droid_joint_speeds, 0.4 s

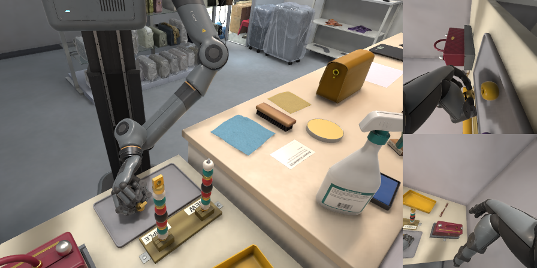R joints 77 64 -36 101 -109 98 -134, 549 -130 551, 0 0 -100, 100 0 0, 96, tips 17 -13 122, 29 106 123, 6 107 125, -18 107 121. L joints 34 30 -90 78 -41 -61 68, 547 63 32, 62 46 -63, -71 67 -21, 8, tips 17 -29 108, 25 -61 109, 6 -45 63, -14 -43 56. Torso joints 793. Base. Camera 977 97 606, -76 22 -61, 24 97 4

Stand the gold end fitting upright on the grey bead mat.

[0.00, 0.00, 0.00, 0.00, 0.00, 0.00, 0.00, 0.00, 0.000, 0.000, 0.000, 0.000, 0.000, 0.000, 0.000, 0.000, 0.000, 0.000, 0.000, 0.000, 0.07, 0.03, -0.13, -0.05, -0.11, 0.07, -0.18, 1.00, 0.000, 0.000, 0.000, 0.000, 0.000, 0.000, 0.000, 0.000, 0.000, 0.000, 0.000, 0.000, 0.000, 0.000, 0.000, 0.000]
